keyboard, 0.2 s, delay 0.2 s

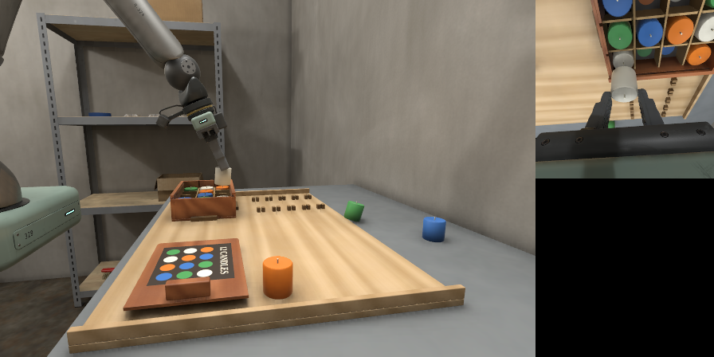R -107 77 679, 37 93 6, -17 0 99, 37. Base. Camera 1013, 0 16 99, 100 1 0

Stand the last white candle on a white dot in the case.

> a36 f2 w24 l1 x10
